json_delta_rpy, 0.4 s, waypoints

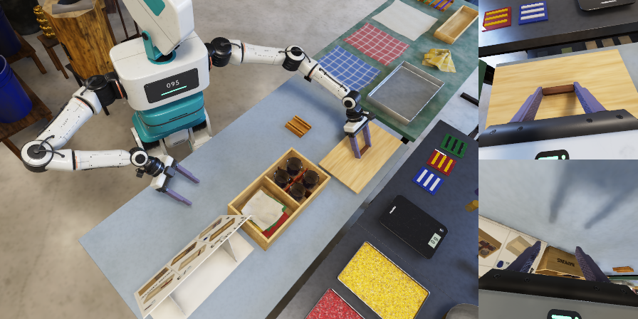R 425 -76 79, 47 53 -71, -74 67 0, 90. L 573 699 50, 55 16 -82, 29 -96 0, 80. Base. Camera 998 -220 1211, -46 28 -84, 48 88 4

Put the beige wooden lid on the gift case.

{"right": {"position": {"x": -0.3, "y": -0.3, "z": 0.1}}, "left": {"position": {"x": -8.6, "y": -27.2, "z": 120.4}, "rotation": {"roll": 0.0, "pitch": -0.3, "yaw": -0.2}, "grip": 0.55}}
